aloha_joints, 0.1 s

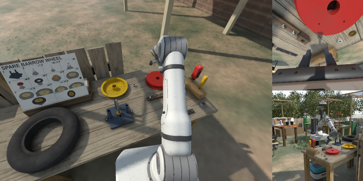R joints 8 52 75 -32 66 -57, 663 -199 132, -21 -46 -86, 91 -42 0, 39. Torso joints 528. Base. Head -7 49. Camera 1 140 757, 65 -8 -75, -13 -99 0
[0.148, 0.906, 1.305, -0.557, 1.159, -1.002, 0.35, 0.528, 0.000, 0.000, 0.000, -0.128, 0.854]

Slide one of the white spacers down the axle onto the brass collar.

[0.215, 1.000, 1.183, -0.605, 1.084, -1.170, 0.35, 0.528, 0.000, 0.000, 0.000, -0.128, 0.854]
